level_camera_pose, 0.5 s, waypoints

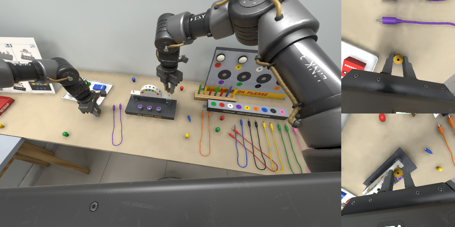R -6 498 458, -1 100 0, 79 0 -62, 25. L -401 627 407, 0 100 0, 3 0 -100, 24. Base. Camera 642, 0 84 54, 100 0 0
R499625364499600500579500438025 L400657352500600500503500400024 B500500500

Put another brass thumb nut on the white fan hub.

R499625364499600500579500438000 L400650352500600500502500400000
